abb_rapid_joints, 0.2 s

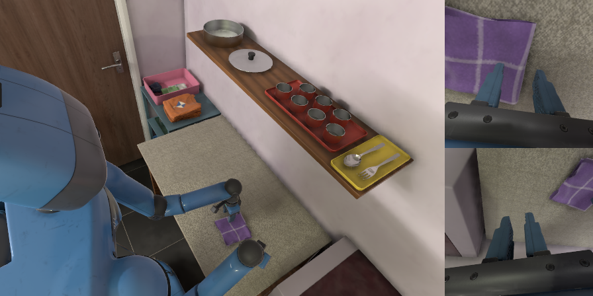R joints 1 5 132 5 -112 -18, 485 -204 173, 41 7 -91, -33 94 -7, 20. L joints -20 21 85 2 -106 12, 530 40 36, -1 -4 -100, 16 99 -4, 44. Torso joints 664. Base. Camera 127 -370 1147, 41 52 -75, 83 -55 7
T_ROB_R: MoveAbsJ [0.8,4.9,131.8,4.8,-112.1,-18.1], vmax, fine, tool0;
T_ROB_R: g_MoveTo 20.5;
T_ROB_L: MoveAbsJ [-20.3,21.4,85.2,2.4,-106.4,12.0], vmax, fine, tool0;
T_ROB_L: g_MoveTo 43.7;
Set_torso [664.1];
Set_base [0.0,0.0,0.0];

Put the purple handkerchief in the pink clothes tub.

T_ROB_L: MoveAbsJ [-20.2,21.3,84.2,2.4,-105.1,11.9], vmax, fine, tool0;
Set_base [-0.1,0.0,0.0];
